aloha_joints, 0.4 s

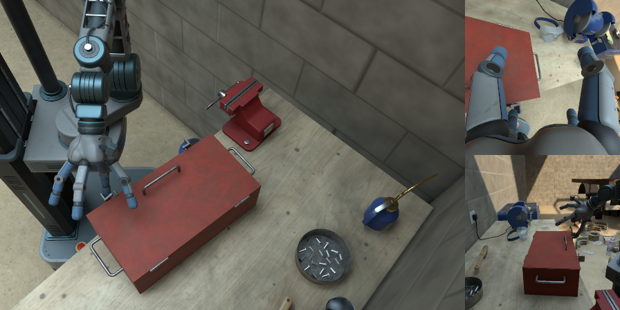R joints -39 131 -17 124 0 23 96, 176 -334 196, -3 -76 -65, -99 9 -7, 160, tips 0 -93 158, 93 0 158, 0 93 158, -95 0 157. Torso joints 542. Camera 422 -748 1102, 8 51 -86, 100 -5 7
[-0.679, 2.279, -0.305, 2.172, 0.002, 0.405, 1.667, 1.00, 0.000, -0.093, 0.158, 0.093, 0.000, 0.158, 0.000, 0.093, 0.158, -0.095, 0.000, 0.157, 0.542]

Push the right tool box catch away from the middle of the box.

[-0.534, 2.310, -0.295, 2.273, -0.138, 0.296, 1.594, 1.00, 0.000, -0.093, 0.158, 0.093, 0.000, 0.158, 0.000, 0.093, 0.158, -0.093, 0.000, 0.158, 0.541]
